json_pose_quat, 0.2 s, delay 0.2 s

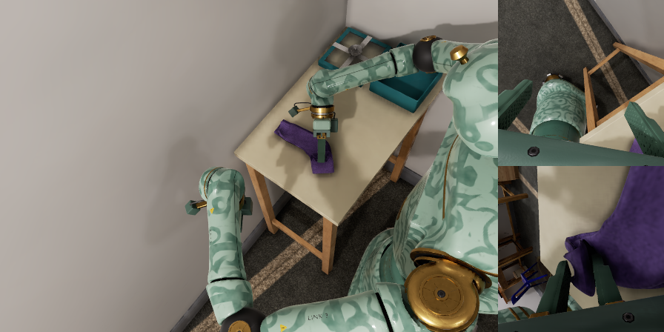R 408 -111 33, -28 66 -70, 27 -65 -71, 26. L 491 199 181, 0 0 -100, 41 -91 0, 110. Base. Camera 178 423 1161, 33 -33 -89, -87 -47 -15
{"right": {"position": [0.408, -0.111, 0.033], "rotation": [0.380, -0.904, -0.181, 0.077], "gripper": 0.026}, "left": {"position": [0.491, 0.199, 0.181], "rotation": [0.002, 0.978, 0.208, 0.001], "gripper": 0.110}, "base": [0.000, 0.000, 0.000]}

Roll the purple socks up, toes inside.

{"right": {"position": [0.418, -0.139, 0.068], "rotation": [0.305, -0.932, -0.187, 0.060], "gripper": 0.040}}
